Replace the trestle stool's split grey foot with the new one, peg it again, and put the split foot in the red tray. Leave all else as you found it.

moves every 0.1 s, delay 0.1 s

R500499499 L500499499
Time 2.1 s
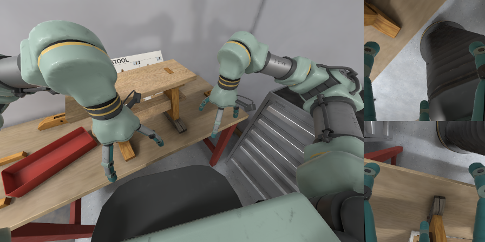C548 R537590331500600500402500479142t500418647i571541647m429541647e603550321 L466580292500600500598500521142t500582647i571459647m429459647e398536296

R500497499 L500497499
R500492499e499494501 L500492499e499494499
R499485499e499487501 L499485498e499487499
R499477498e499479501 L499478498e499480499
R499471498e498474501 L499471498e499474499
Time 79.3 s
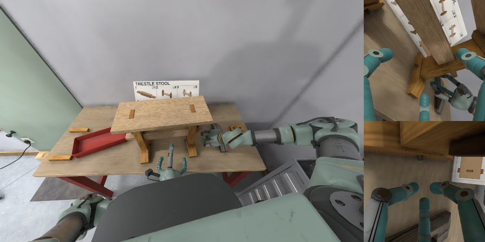C548 R537656354461575553536460584023t500480647i517509646m484510646e619579303 L491637314503521598501402521108t500562647i554469646m446469647e419632259

R516485497491506490500
R516486499490505490500t500495500i505503500m495503500
R516488501489505491500
R515492504488504491500t500494500i505503500m495503500
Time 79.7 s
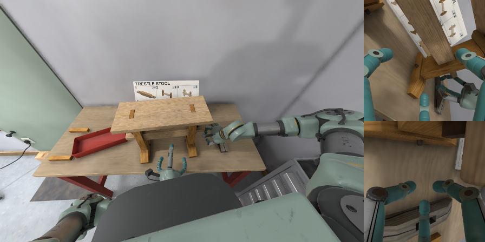C548 R543652353473584547538464586033t500475647i521512646m479512646e619572305 L491637314503521598501402521108t500562647i554469646m446469647e419632259

R515494506487503492500t500496500i503502500m497502500
R515497508486502492500t500494500i505503500m495503500
R515497509486502493500t500497500i503502500
R515498510486502493500t500495500i505503500m495503500
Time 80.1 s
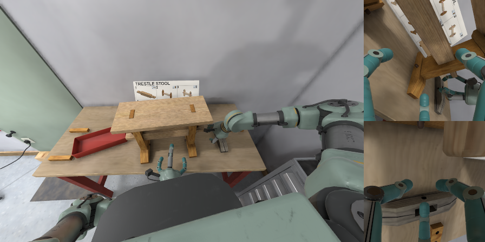C548 R550651356484593533538475589046t500469647i527515646m473516647e617565310 L491637314503521598501402521108t500562647i554469646m446469647e419632259

R514498510486503493500
R514498510485502493500t500494500i505503500m495503500e484487516
R514499509485502493500t500497500i503502500m497502500e480488518
R514498510486502493500t500494500i505503500m495503500e480490517
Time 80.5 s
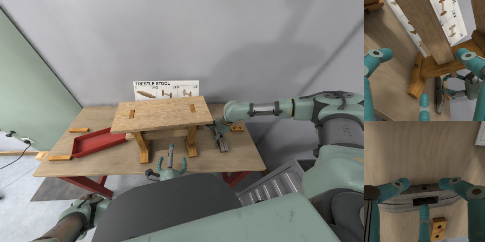C548 R555651359492598517539488591057t500464647i531518646m469518647e612561314 L491637314503521598501402521108t500562647i554469646m446469647e419632259

R513498509487502493500t500497500i503502500m497502500
R512499507488502494500t500495500i504502500m496502500
R510499506490502495500
Ri502501500
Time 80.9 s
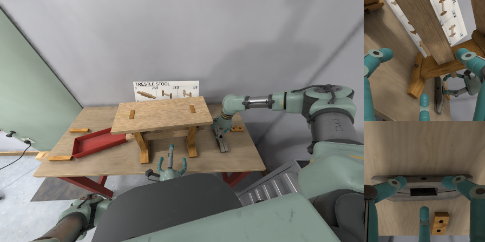C548 R560652361499600503540498592066t500459647i535520646m465520647e607560318 L491638314503521598501402521108t500562647i554469646m446469647e419633259

hold
hold
hold
R500501499500500500500t500498500i502501500m498501500
R499503499t500496500i504502500m496502500
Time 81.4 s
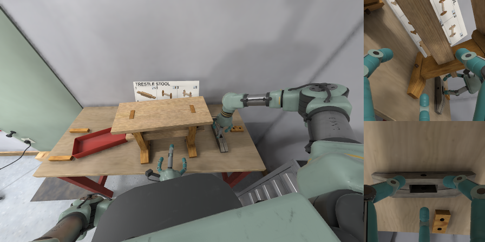C548 R561652362500600500541500591068t500458647i536521646m464521647e606560319 L491638314503521598501402521108t500562647i554469646m446469647e419633259

R499507499t500496500m496502500
R498508498t500497500i503502500
R498510498t500497500i503502500m497502500
R498512498t500499500i502501500m498501500
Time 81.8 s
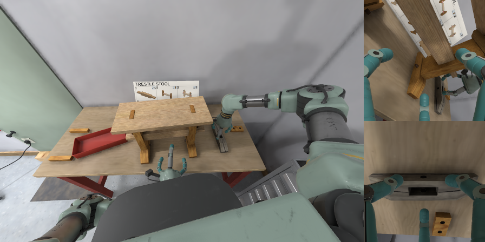C548 R560655362500600500541500591076t500454647i540523646m460523647e605562319 L491638314503521598501402521108t500562647i554469646m446469647e419633259

R499514498
R499516499t500505500i496498500m504498500
R499516499
R499514499t500505500
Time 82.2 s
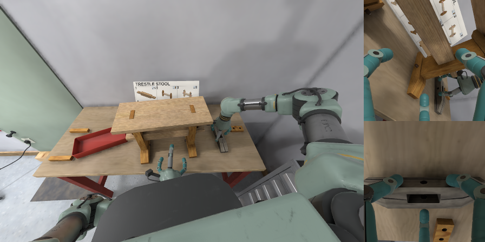C548 R560660362500600500541500591075t500455647i540523646m461523647e604564320 L491638314503521598501402521108t500562647i554469646m446469647e419633259

Rt500505500i496498500m504497500
R500503498t500505500i496498500m504497500
Rt500505500i496497500m504497500
Rt500506500i496497500m504498500
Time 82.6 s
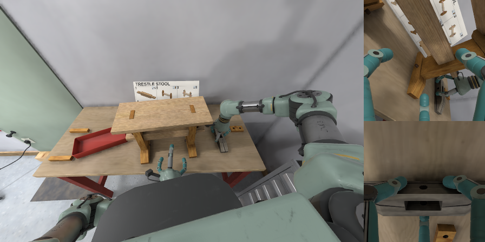C548 R560663362500600500541500591063t500462647i535520647m466519647e603566320 L491638314503521598501402521108t500562647i554469646m446469647e419633259

Rt500501500i496497500m505498500
Ri496498500m505498500
Ri496498500m501500500
Ri495498500
Rm499500500
Ri495498500
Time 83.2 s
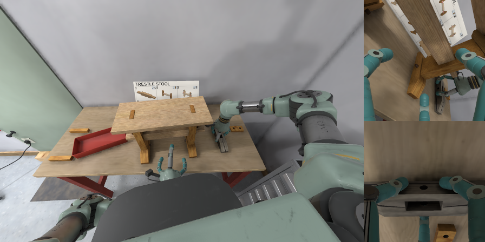C548 R560663362500600500541500591057t500463647i530516647m467519647e603566320 L491638314503521598501402521108t500562647i554469646m446469647e419633259

R499496499i494498500
R499490499
R499483499t500502499i498500499m502500499
R499474499t500507498i493497497m509496497
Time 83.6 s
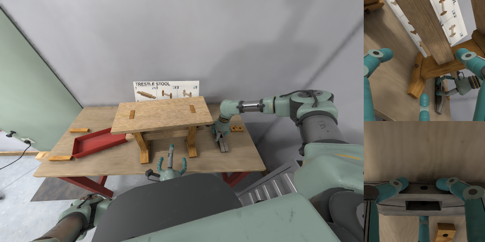C548 R560662362500600500541500591055t500463647i527514647m466519647e603566320 L491638314503521598501402521108t500562647i554469646m446469647e419632259

R499466499t500512497i487494495m516492496
R499457499t500514496i483491493m519489494
R499449499501499499500
R499442498502497499500t500510497i485496494m520488493
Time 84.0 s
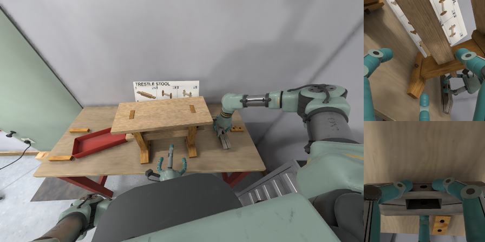C548 R560649362500600501541500591043t500472644i522507644m467518647e607558318 L491638314503521598501402521108t500562647i554469646m446469647e419632259

R499438497503495499500i487500496
R500435497505492498500t500507498i487502497
R500434497506490498500i487503497
R499433497507489497500
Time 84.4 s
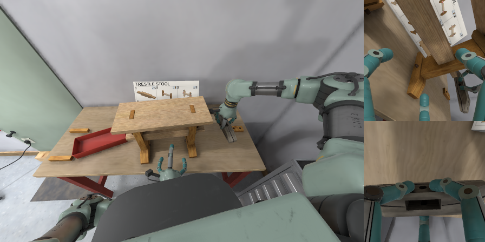C548 R560631362501600505535495594041t500473644i521506644m467519647e610551316 L491638314503521598501402521108t500562647i554469646m446469647e419632259

R499433497508488497500i487504496
R499433497509487497500e507467487
R500433497509487497500i486505496m521487493e507470486
R500433496509487497500e506472486
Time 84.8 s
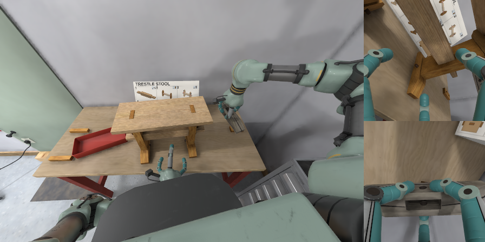C548 R560609361502599515521485597041t500474644i520507644m467519647e614540311 L490638314503521598501402521108t500562647i554469646m446469647e419632259

R499434496509487497500e505475487
R499437496509488497500
R500443497508489497500
R500451497507490498500
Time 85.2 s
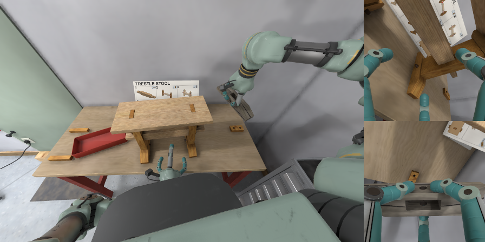C548 R560587361503597525506474596041t500474644i520507644m466518647e616531306 L490637314503521598501402521108t500562647i554469646m446469647e419632259

R499463498505493498500t500505499i487505497
R499478498
R499489498501498499500
hold
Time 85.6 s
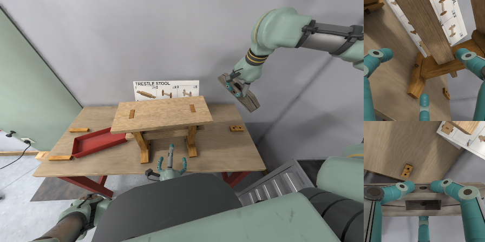C548 R561576361502595531498469595041t500474645i520508645m466518647e617526303 L491637314503521598501402521108t500562647i554469646m446469647e419632259

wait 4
Rt499504498i487506496m523488492
R498498498
hold
hold
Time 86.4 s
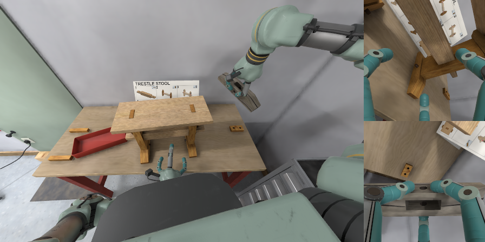C548 R560576361502595531498469595041t500474644i520508645m466518647e617525303 L491637314503521598501402521108t500562647i554469646m446469647e419632259

hold
hold
Le500494511
Le500489520
Rt499503499i488505497m523489492 Le501485527
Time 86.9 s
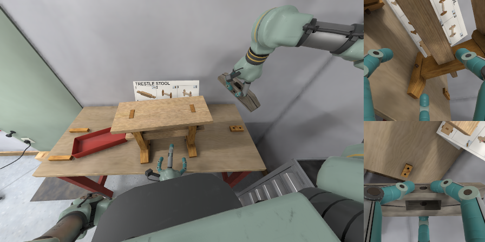C548 R560576361502595531497469595041t500474644i520508645m466518647e617525303 L490637314503521598501402521108t500562647i554469646m446469647e419632260

Le502486526
hold
hold
hold
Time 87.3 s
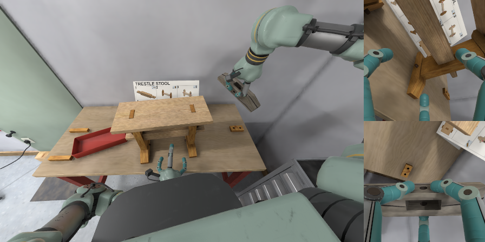C548 R560576361502595531497469595042t500474644i520508645m466518647e617525303 L490637314503521598501402520108t500562647i554469646m446469647e419628267

hold
hold
hold
hold
B501501504
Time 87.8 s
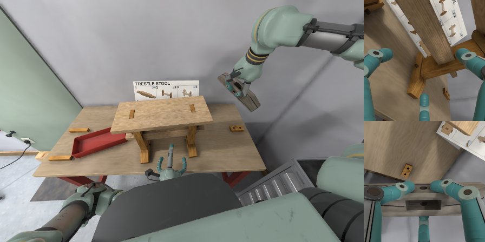C548 R560576361502595531498469595042t500474644i520508645m466518647e617525303 L491637314503521598501402521108t500562647i554469646m446469647e420628268

B502504512
R498498499 B503507522
B504510531
B505513541
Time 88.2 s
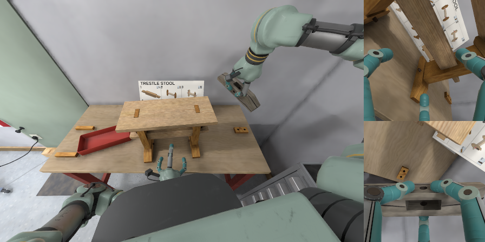C548 R560576361502595531498469595042t500474644i520508645m466518647e617525302 L490637314503521598501402521108t500562647i554469646m446469647e419628269

B506516550
Rt499503499m524489491 B507518557
B508521564
B509523570
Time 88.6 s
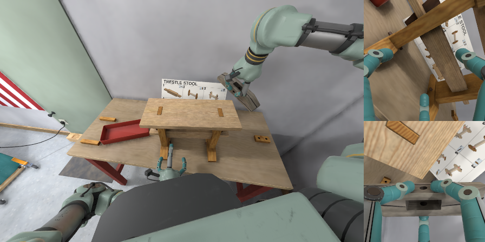C548 R560576361502595531498469595042t500474645i520508645m466519647e616525303 L490637314503521598501402521108t500562647i554469646m446469647e419628268

B509524574
B510525578
B510526581
B510526581
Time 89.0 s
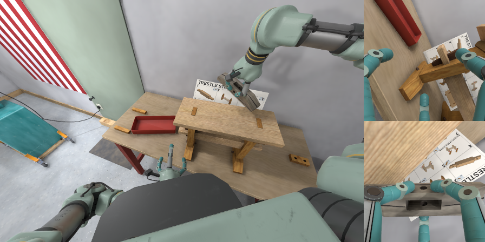C549 R560576361502595531497469595042t500474644i520508645m466519647e617525303 L490637314503521598501402521108t500562647i554469646m446469647e419628267

B509526580
B509525579
B509524577
B509523572
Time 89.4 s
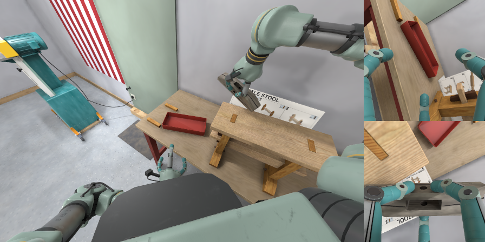C549 R560576360502595531497469595042t500474644i520508645m466519647e621525299 L491637314503521598501402521108t500562647i554469646m446469647e423628269

B508522566
B508520560
B507517553
B506514545
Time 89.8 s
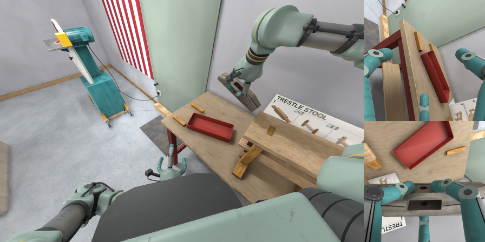C549 R561576361502595531497469595042t500474644i520508645m466519647e618525303 L491637314503521598500402521108t500562647i554469646m446469647e420628267

B504511536
B503508526
B502505516
B501502507
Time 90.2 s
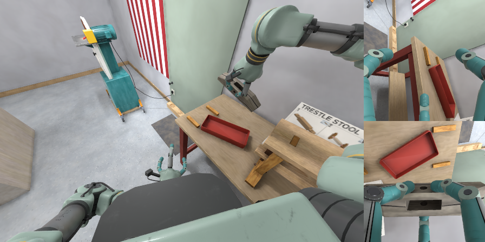C548 R561576361502595531497469595042t500474644i520508645m466519647e619525302 L491637314504521598500402521108t500562647i554469646m446469647e421628268

hold
hold
hold
hold
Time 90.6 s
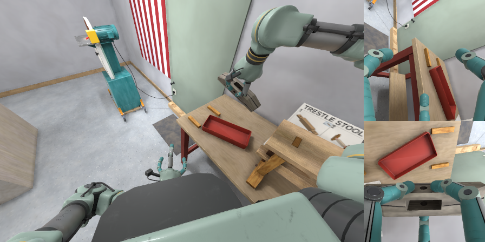C548 R560576361502595531498469595042t500474644i520508645m466519647e617526303 L491637314503521598501402521108t500562647i554469646m446469647e420628268

hold
hold
hold
hold
R501510499498498500500
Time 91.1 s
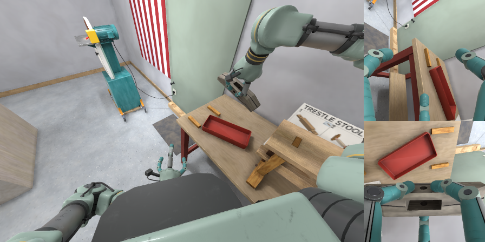C548 R560576361502595531497469595042t500474644i520508645m466519647e617525303 L491637314503521598501402521108t500562647i554469646m446469647e420628268

R503522500496495500500
R505537501493492501500
R507546501492490501500
R509554501490488501500
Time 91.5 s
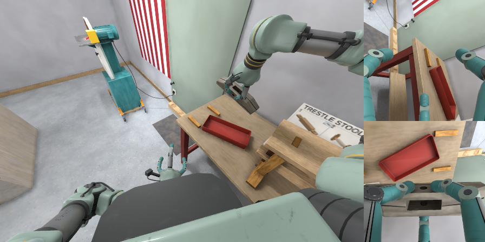C548 R561584361500597526492474596042t500474644i520508645m466519647e618532305 L491637314503521598501402521108t500562647i554469646m446469647e420628268

R510558501490487501500
R510561502489487501500
R510561502489487501500
R509561502489487501500
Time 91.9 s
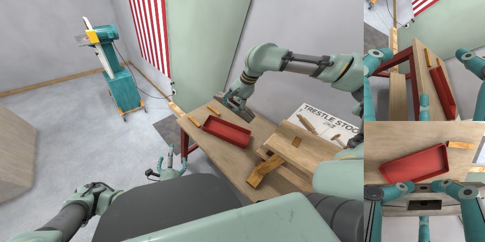C548 R564602362496599515480485597042t500474644i520508645m466519647e619539306 L490637314503521598501402521108t500562647i554469646m446469647e420628268

R509561502489486501500
R509559502490487501500
R508556501491488501500
R507548501492489501500
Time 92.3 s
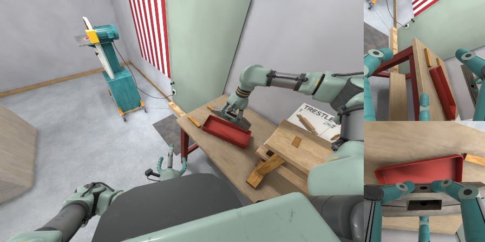C548 R567623363494600501465497594042t500474644i520508645m466519647e617549310 L490637314503521598501402521108t500562647i554469646m446469647e420628268

R506540500493491501500
R504524500
R502511499
hold
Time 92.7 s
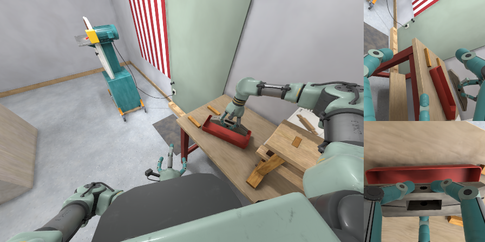C549 R570638363493599491455505589042t500474644i520508645m466519647e613557313 L490637314503521598501402521108t500562647i554469646m446469647e420628268

hold
hold
R500503501500500500500
R502509504
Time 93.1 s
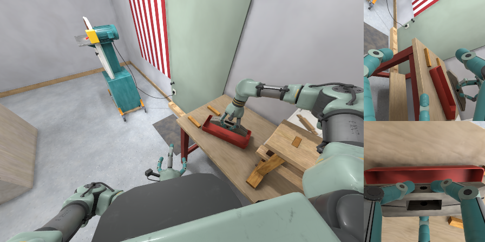C548 R570639363493599491455505589042t500474644i520508645m466519647e613558314 L490637314503521598501402521108t500562647i554469646m446469647e420628268

R503515508
R504519510
R504523509
R504526507e488514508
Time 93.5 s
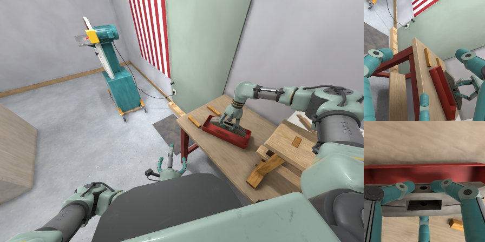C548 R571646366492599490455505589042t500474644i520508645m466519647e610562315 L490637314503521598501402521108t500562647i554469646m446469647e420628268

R502527504
R501527501
R500524499
R500520499
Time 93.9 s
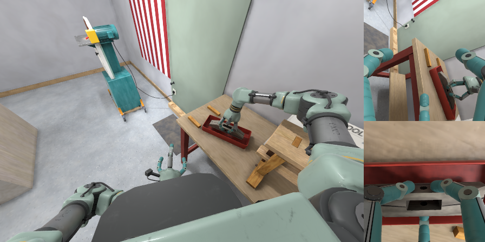C548 R572655368493599490455505589042t500474644i520508645m466519647e607566317 L490637314503521598501402521108t500562647i554469646m446469647e420628268

R500514499
R499509499t499502500i493499498m518491495
R499504499t500501500i497501499m506497499
Rt500499500i500501500m499500500
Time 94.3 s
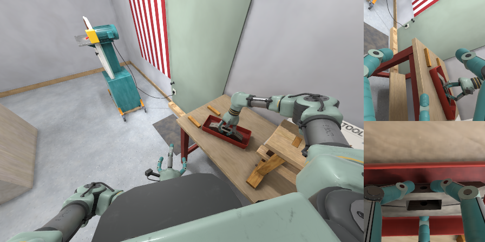C548 R572660368493599490455505589042t500474645i521507645m467519647e606569317 L490637314503521598501402521108t500562647i554469646m446469647e420628268

Rt500498499i501503500m498501500
Rt500497500i502503500m497501500
Rt500495500i504504500m497502500
Rt500486502i518513501m490506500
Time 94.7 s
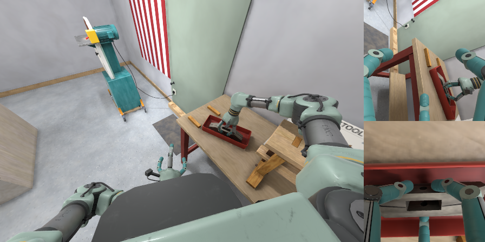C548 R572660368493599491455505589049t500471645i523509645m463521647e606569317 L491637314503521598501402521108t500562647i554469646m446469647e420628268

Rt500486502i518514501
Rt500489501i513511501m495503500
Rt500494500m502499499
Rm505497499
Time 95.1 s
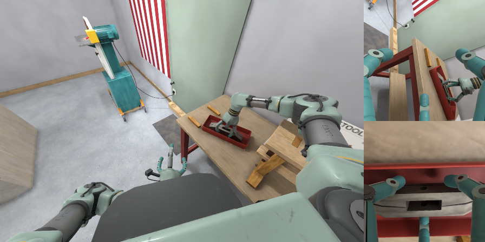C548 R572660368493599491455505589077t500457646i539522646m456525647e606569317 L491637314503521598501402521108t500562647i554469646m446469647e420628268

Rm505497500
hold
hold
R499491498m501500500
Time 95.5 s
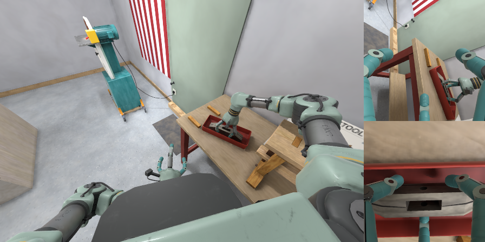C548 R572660368493599491455505589074t500455646i539522646m460522647e606569317 L491637314503521598501402521108t500562647i554469646m446469647e420628268

R499484498t500498500i502501500m499501500
R499475498
R499469498t500497500i503502500m498502500
R498465495m498501500
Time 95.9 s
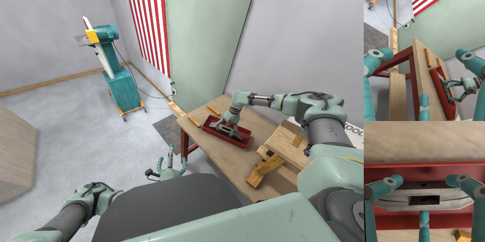C548 R572654367493599491455505589077t500453646i540523646m460523647e608566317 L491637314503521598501402521108t500562647i554469646m446469647e420628268

R496461491t500497500i503502500m497502500
R492459484
R489458478t500496500i503502500m497502500
R486460472
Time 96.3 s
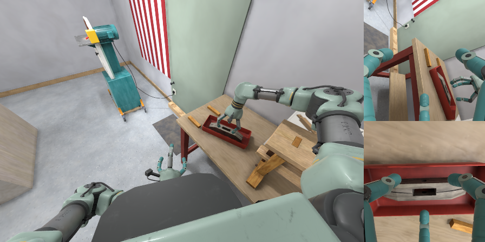C548 R571643365493599491455505589083t500451646i543525646m457525647e611561315 L491637314503521598501402521108t500562647i554469646m446469647e420628268

R485462469t500497500i503501500m497502500e512478490 Le499499501
R486466469m498501500
R488471473
R491481481
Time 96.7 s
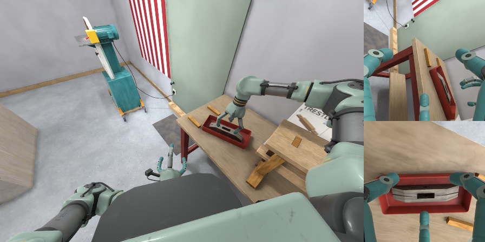C548 R566631355493599491455504589089t500448646i545526646m455526647e616553311 L490637314503521598501402521108t500562647i554469646m446469647e420628268

hold
hold
hold
hold
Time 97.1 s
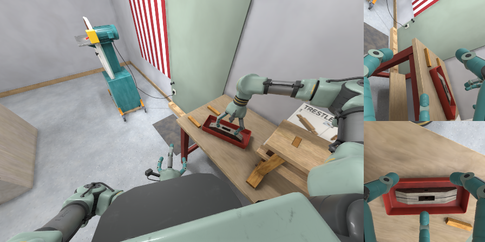C548 R565628352493599491455505589089t500447646i546526646m455526647e618551309 L490637314503521598501402521108t500562647i554469646m446469647e420628268

hold
hold
hold
hold
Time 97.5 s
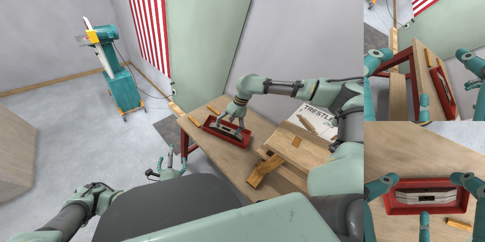C548 R565628352493599491455505589089t500447646i546526646m455526647e617551309 L490637314503521598501402521108t500562647i554469646m446469647e420628268

hold
hold
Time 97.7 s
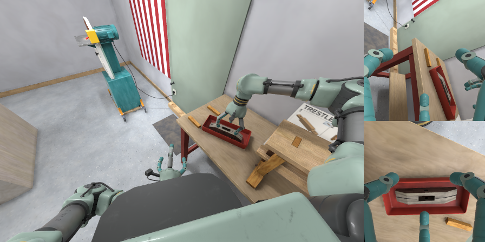C548 R565627352493599491455505589089t500447646i546526646m455526647e617551309 L490637314503521598501402521108t500562647i554469646m446469647e420628268

hold
hold
hold
hold
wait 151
done
